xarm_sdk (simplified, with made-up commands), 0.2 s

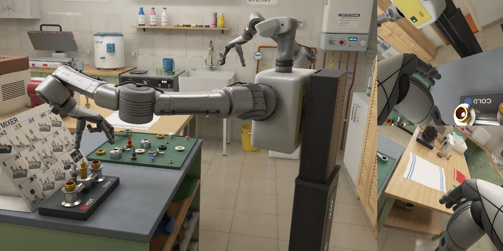R 446 -400 1238, 0 0 -100, 100 0 0, 104, tips 9 -10 133, 25 112 135, 7 113 135, -11 113 131. L 559 485 1033, -4 -11 -99, 64 76 -11, 100, tips 9 8 134, 24 -110 135, 5 -106 135, -11 -43 71. Base. Camera -352 1361 1464, 49 -82 -28, -86 -52 2
right.set_servo_cartesian([445.6, -400.2, 1237.7, -179.9, 0.0, 90.0])
right.set_gripper_position(850)
right.move_thumb(8.8, -10.0, 133.1)
right.move_index(24.9, 112.2, 134.9)
right.move_middle(6.5, 112.7, 135.3)
right.move_ring(-11.4, 113.1, 131.3)
left.set_servo_cartesian([559.0, 484.6, 1033.0, -174.0, 2.3, 140.2])
left.set_gripper_position(821)
left.move_thumb(9.0, 8.5, 133.5)
left.move_index(24.0, -110.2, 135.4)
left.move_middle(5.0, -105.7, 135.5)
left.move_ring(-10.7, -43.3, 71.1)
base.move(0.0, 0.0, 0.0)

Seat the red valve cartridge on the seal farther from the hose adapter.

right.set_servo_cartesian([445.7, -400.1, 1237.7, -179.9, 0.0, 90.0])
left.set_gripper_position(850)
left.move_thumb(8.6, 9.9, 133.6)
left.move_index(25.6, -112.1, 134.8)
left.move_middle(6.4, -112.9, 135.4)
left.move_ring(-10.7, -43.3, 70.5)
